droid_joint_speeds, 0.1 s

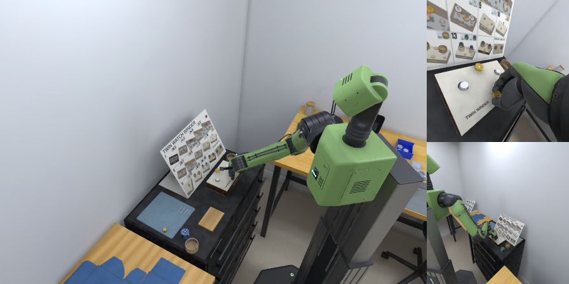R joints -18 37 104 -94 109, 291 -455 946, 1 0 -100, -17 -99 -1, 14, tips 13 32 124, 24 58 125, 5 63 125, -10 43 56. Torso joints 926. Base. Camera 614 612 2147, -15 -74 -66, -98 19 2

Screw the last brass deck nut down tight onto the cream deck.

[0.00, 0.00, 0.00, 0.00, 0.00, 0.94, -0.050, -0.150, 0.040, 0.010, 0.070, 0.020, 0.000, 0.070, 0.040, 0.000, 0.000, 0.000, 0.000, 0.000, 0.000, 0.00]
